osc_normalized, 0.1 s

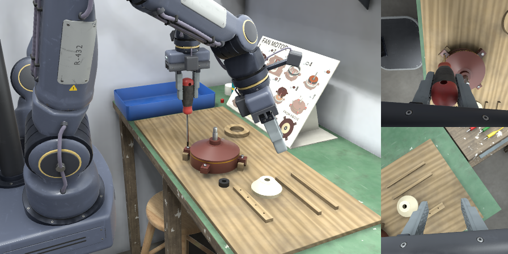R 465 -303 224, 38 -21 -90, -50 -87 0, 52. L 433 60 210, 0 0 -100, 99 -12 0, 33. Base. Camera 9 -875 568, 38 83 -41, 91 -42 0

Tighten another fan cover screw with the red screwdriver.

[0.000, 0.000, 0.000, 0.000, 0.000, 0.000, 0.06, 0.000, -0.001, -0.018, 0.000, 0.001, 0.013, 0.98, 0.000, 0.000, 0.000]
